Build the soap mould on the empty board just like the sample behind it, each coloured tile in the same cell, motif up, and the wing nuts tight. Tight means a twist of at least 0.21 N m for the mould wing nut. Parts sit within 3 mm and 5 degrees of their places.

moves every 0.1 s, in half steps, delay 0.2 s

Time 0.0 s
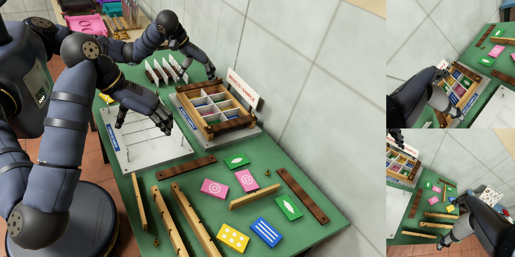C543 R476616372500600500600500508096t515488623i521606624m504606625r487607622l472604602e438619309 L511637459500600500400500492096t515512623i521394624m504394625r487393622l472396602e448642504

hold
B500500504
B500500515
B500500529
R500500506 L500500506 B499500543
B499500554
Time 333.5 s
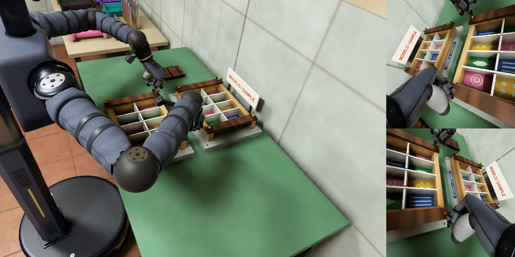C543 R505678426495598483529517594000t521544580i517549625m506544574r490540566l477539559e476617338 L469678495483598507409482537000t521456580i517451625m506456575r490460566l478461560e398631556

R481500515499588499500 L516500518499588501500
R488492516499540499500 L516494512499540501500
R496480513500466500500 L510482507499466499500
R500476511500420500500i500499500 L504476501500420500500i499500500
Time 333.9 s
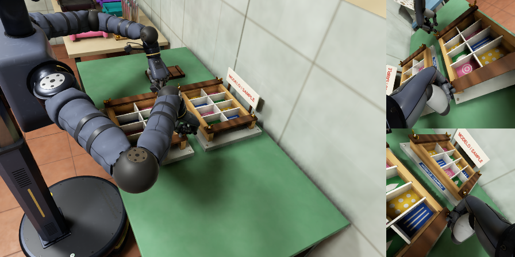C543 R501678428486598489579517559000t521544580i517548625m506544574r490540566l478539559e476617338 L471678498490598515448482584000t521456580i518453624m506456575r490460566l478461560e399631556

R509482514501406499500 L507482493500406500500
R516492518500402500500i500501500 L514492485500404500500i500499500
R519500521500402500500 L518500481500402500500e525486485
R519502521501404501500 L516502480500402500500e538490475
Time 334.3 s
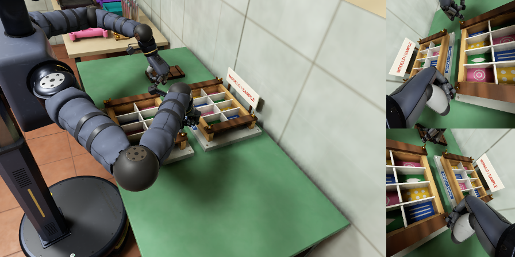C543 R502674430494598483533518593000t521544580i518546624m506544574r490540566l477539559e477617338 L472674498484598507411482541000t521456580i517453624m506456575r490460566l478461560e398628557

R513508515500402500500e541490550 L511506483500400500500e546494466
R507518507501394499500e538488553 L503518489500396500500
R503522503503404500500 L498522496500404500500
R500514500500446500500 L499516499500444500500
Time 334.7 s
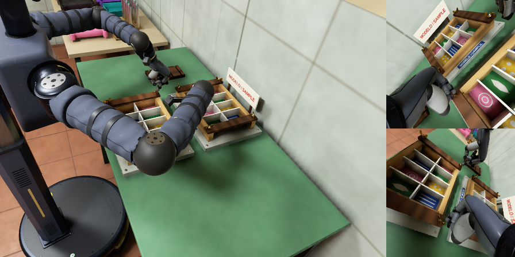C543 R506675434507598484460518590000t521544580i518545624m506544574r490540566l477539559e485615348 L475675494483598494407482468000t521456580i518455624m506456575r490460566l478461560e406626551

R500504500500484500500 L499506499
hold
R497500500500500500500
hold
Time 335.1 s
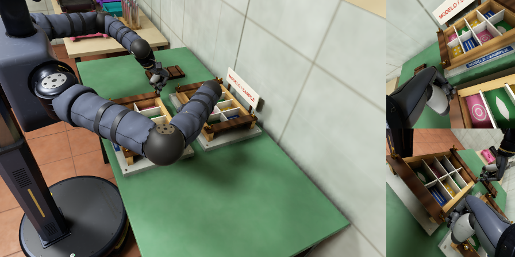C543 R507678434512599488432517571000t521544580i518545624m506544574r490540566l477539559e489614354 L475678493487598488423483438000t521456580i518455624m506456575r490460566l478461560e411629546

Ri500502501
hold
R500500500
Ri499501500
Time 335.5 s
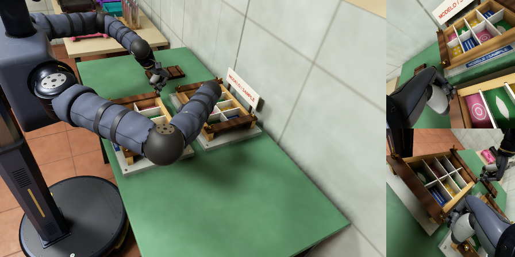C543 R507678434512599488432517571000t521544580i518546624m506544574r490540566l477539559e489614354 L475678493487598488423482439000t521456580i518455624m506456575r490460566l478461560e411629546

hold
hold
R508500488500540500500 L490500496500540500500
R512500478499578499500 L479500491500578500500
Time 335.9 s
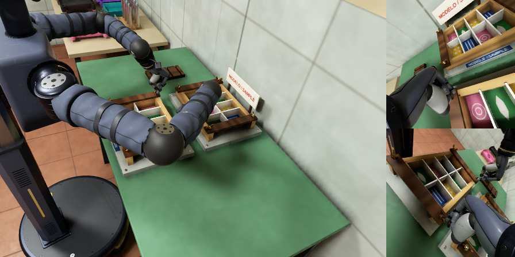C543 R507678434512599488432517571000t521544580i518546624m506544574r490540566l477539559e489614354 L475678493487598488423482439000t521456580i518455624m506456575r490460566l478461560e411629546

R506498473500590500500i500502501 L474500495500592500500
R496498472500592500500i500502501 L475500503500594500500i500499500e450492541
R487500476500594500500 L478500515500594500500
R480500481500594500500 L484500520500592500500
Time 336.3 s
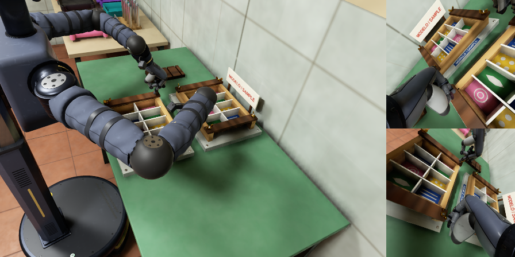C543 R508678430503598483480517596000t521544580i517548625m506544574r490540566l477539559e483616346 L471678492482598498402482489000t521456580i518454624m506456575r490460566l478461560e404629552

R474500489499590499500 L492500523497590500500
R473502499499588499500 L502500524497590500500
R476502508500588500500i500498499 L512500522499588499500
R481500515500584500500 L517500517500582500500
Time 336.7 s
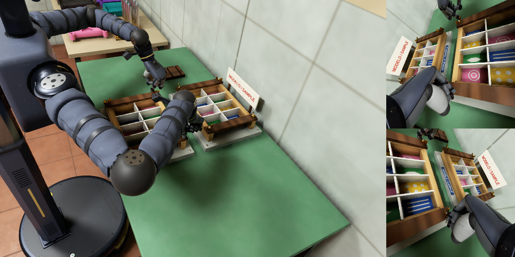C543 R504678426492598484547518586000t521544580i517549625m506544574r490540566l477539559e475618337 L469678496485598510418482555000t521456580i518454624m506456575r490460566l478461560e397628558

R489492517500526500500i500499500 L514492508500526500500i499498501
R497480511500452500500i500501501 L507480504500454500500i499496501
R502476510500414500500i500501500 L503476500500416500500e489468512
R509484514499404499500i500499500 L505484489500406500500e499498501
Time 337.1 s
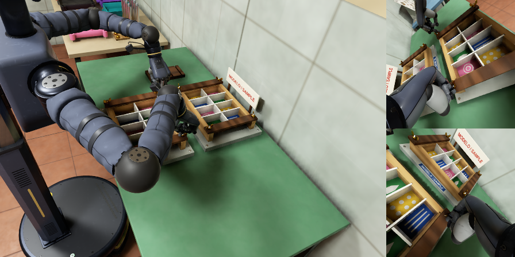C543 R501677428487598489573518566000t521544580i517547624m506544574r490540566l477539559e477618338 L472677499489598514441482579000t521456580i518455623m506456575r490460566l478461560e399629556

R517494519500404500500i500501500e525486526 L514496483500404500500i500498501e518544481
R520502519500404500500 L518502481500402500500e530546471
R519502521501402499500 L517502483500402500500
R512510514500398500500i500499500 L509508484500400500500
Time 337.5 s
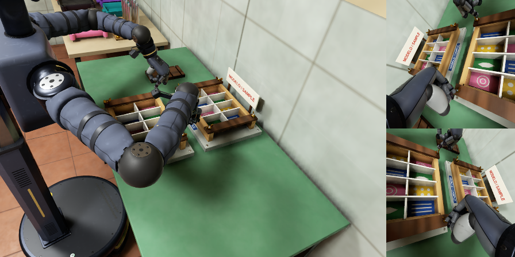C543 R504674432498598482512518598000t521544580i517547624m506544574r490540566l477539559e479616340 L473674496482598503404482521000t521456580i518454624m506456575r490460566l478461560e399630556

R506520506500394500500i500498499 L501522490500394500500
R506522497501430501500i500499500 L493524493503430500500
R511512486501510501500i500501500 L484514491503510500500
R509502476500570500500i500501500 L476504491501570501500
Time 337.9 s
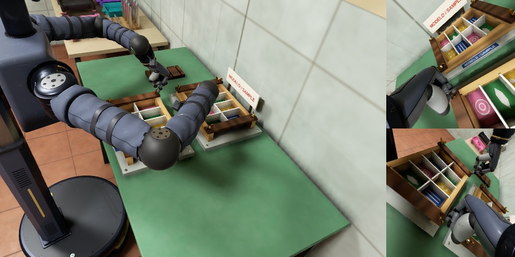C543 R507677434510598486442517580000t521544580i518546624m506544574r490540566l477539559e487615351 L475677493486598490415482450000t521456580i518452625m506456575r490460566l478461560e408635548

R499498472499590499500 L472500498501590501500
R491498475499594499500i500502501 L475500509500594500500
R484500479501594499500 L481502517499594501500
R478500485501592499500 L489502523499592501500i500503499
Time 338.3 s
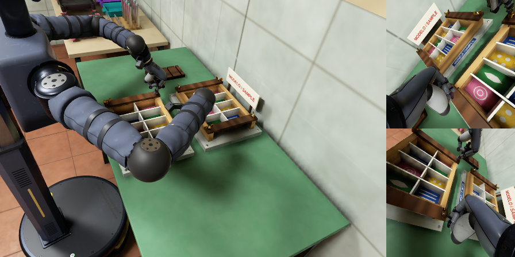C543 R508679429502598482487518598000t521544580i517547624m506544574r490540566l477539559e482616344 L471678492483598499402483496000t521456580i517450625m506456575r490460566l478461560e403636552

R473500494500590500500 L496500524500590500500
R475500503500588500500 L505500524500590500500i500503499
R479500513500588500500i500499500 L513500521499590501500
R486496517500566500500e525490523 L516498515497566500500i500503499
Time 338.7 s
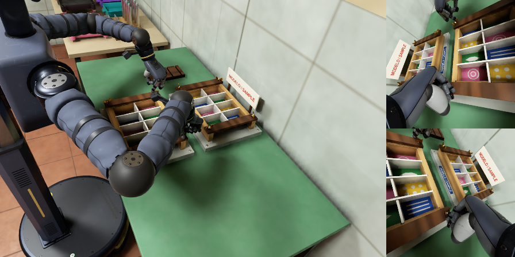C543 R503679426490598486553517583000t521544580i517549625m506544574r490540566l477539559e474618336 L469678497486598511422482560000t521456580i517451625m506456575r490460566l478461560e396635557

R493486516499496499500 L513486510499496499500
R499476513499434499500 L506476506500434500500
R505480513500410500500i499500500 L506480494500410500500e495474511
R515488517501404499500i499501500e515496514 L511490486500404500500i500498501e503482506
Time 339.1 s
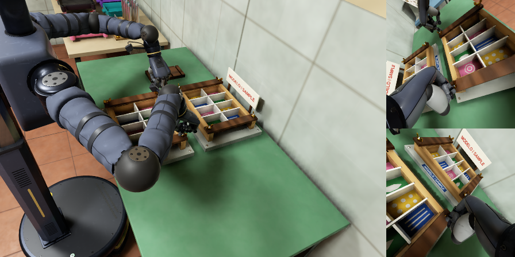C543 R501677429488598487569518570000t521544580i518547624m506544574r490540566l478539559e477617338 L472676499488598513436482575000t521456580i518454624m506456575r490460566l478461560e398634555

R520496519500402500500e528488529 L517498483500402500500e522488488
R519500521500402500500e536486540 L518502481500404500500
R515506519500402500500i500502501e539488549 L514504483500402500500
R509514511501398501500i500502501 L505512489500398500500
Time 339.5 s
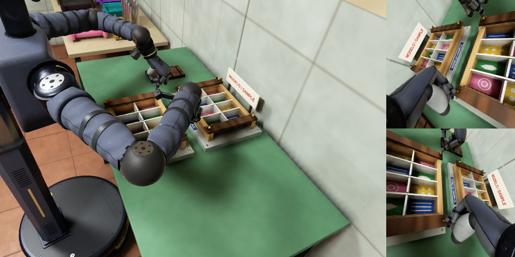C543 R505675432499598482504518598000t521544580i518546624m506544574r490540566l477539559e480616341 L474674496482598502402482513000t521456580i518453624m506456575r490460566l478461560e400630555

R504522501501398501500 L498524493500398500500
R507520493501460499500 L490520490500458500500
R514508483501540499500 L481510488500540500500
R506500473500582500500 L474502495501584501500e459492538
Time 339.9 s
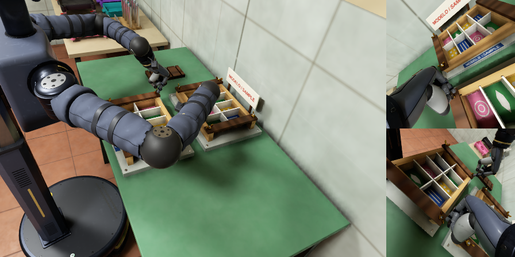C543 R507678434510599486439517578000t521544580i518547624m506544574r490540566l478539559e488615352 L475678493486598490417483447000t521456580i518453624m506456575r490460566l478461560e409632548

R496496472500592500500 L470498502500594500500e451492539
R488498475500594500500 L476500513500594500500e451494537
R480500481500594500500 L484502520499594501500
R474500489499590499500i500498499 L491500524499592501500
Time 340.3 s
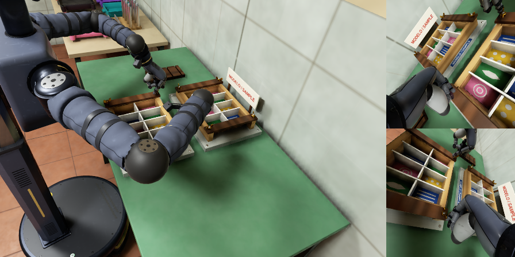C543 R508679428501599483494517598000t521544580i517549625m506544574r490540566l477539559e481616343 L470678493483598501402483503000t521456580i517451625m506456575r490460566l478461560e402631553

R473500499499588499500 L499500524499590501500
R476500508500590500500i500498499 L509500522497588500500i499502499
R481500515500588500500 L516500518499588499500
R489492517500540500500i500497499 L516492512499540499500
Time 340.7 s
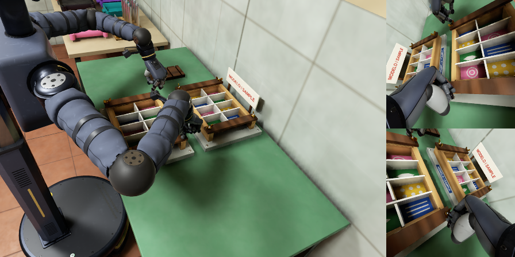C543 R503679426490598486558518579000t521544580i517549625m506544574r490540566l478539559e475618336 L469678497486598512426482565000t521456580i518452625m506456575r490460566l478461560e396631557

R496482513500466500500 L509482505499466499500
R500476511499418499500 L504476501500420500500i499499500
R507482513500404497500 L507482490500406500500e502472504
R515492517500404500500i500501501e517492519 L514492483500404500500i500498501
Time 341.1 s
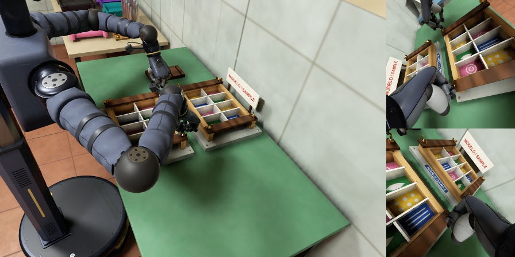C543 R501677429488598486564518575000t521544580i518546624m506544574r490540566l477539559e476617338 L472676499488598513431482570000t521456580i518455623m506456575r490460566l478461560e398631556

R520498519501404501500e531486535 L518500481500404500500i499496502
R519502521501402501500i500502501e536488543 L517502483499404499500i500498501
R515508517500400500500e542494554 L509508484499400499500i500498501
R507518510501396499500e540498554 L501518490500394500500
